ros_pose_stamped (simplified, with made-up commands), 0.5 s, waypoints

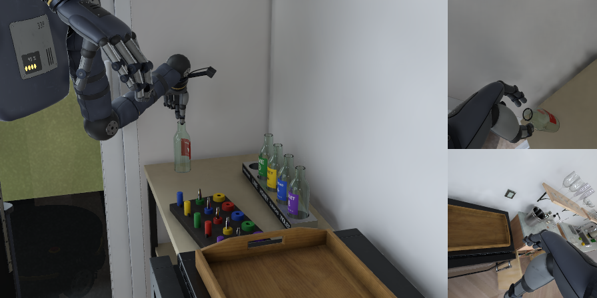R 456 -255 565, 0 0 -100, 100 0 0, 96, tips 15 -12 123, 21 106 124, 4 106 125, -13 107 122, -28 104 102. L 131 681 187, 0 0 -100, 50 -86 0, 42, tips 15 -18 125, 23 -75 125, 6 -76 125, -10 -40 66, -22 -40 59. Base. Camera 939 -1048 819, -33 87 -36, 93 36 0
right_pose: {position: {x: 0.4556, y: -0.2552, z: 0.5655}, orientation: {x: -0.707, y: -0.707, z: 0.000, w: 0.000}}
right_gripper: {position: 0.0960}
right_thumb: {thumb_x: 0.0149, thumb_y: -0.0120, thumb_z: 0.1231}
right_index: {index_x: 0.0211, index_y: 0.1056, index_z: 0.1242}
right_middle: {middle_x: 0.0040, middle_y: 0.1063, middle_z: 0.1253}
right_ring: {ring_x: -0.0125, ring_y: 0.1067, ring_z: 0.1216}
right_little: {little_x: -0.0281, little_y: 0.1043, little_z: 0.1022}
left_pose: {position: {x: 0.1305, y: 0.6814, z: 0.1870}, orientation: {x: 0.965, y: 0.261, z: -0.002, w: 0.000}}
left_gripper: {position: 0.0424}
left_thumb: {thumb_x: 0.0149, thumb_y: -0.0182, thumb_z: 0.1245}
left_index: {index_x: 0.0234, index_y: -0.0755, index_z: 0.1255}
left_middle: {middle_x: 0.0060, middle_y: -0.0756, middle_z: 0.1253}
left_ring: {ring_x: -0.0099, ring_y: -0.0402, ring_z: 0.0656}
left_little: {little_x: -0.0216, little_y: -0.0396, little_z: 0.0592}
base: {forward: 0.0000, left: 0.0000, turn_left: 0.000}

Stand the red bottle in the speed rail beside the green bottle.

right_pose: {position: {x: 0.4560, y: -0.2554, z: 0.5654}, orientation: {x: -0.707, y: -0.707, z: 0.000, w: 0.000}}
left_pose: {position: {x: 0.1307, y: 0.6816, z: 0.1634}, orientation: {x: 0.965, y: 0.261, z: -0.002, w: 0.000}}
left_gripper: {position: 0.0252}
left_thumb: {thumb_x: 0.0150, thumb_y: -0.0265, thumb_z: 0.1245}
left_index: {index_x: 0.0234, index_y: -0.0660, index_z: 0.1255}
left_middle: {middle_x: 0.0059, middle_y: -0.0661, middle_z: 0.1253}
left_ring: {ring_x: -0.0100, ring_y: -0.0402, ring_z: 0.0653}
left_little: {little_x: -0.0213, little_y: -0.0395, little_z: 0.0586}
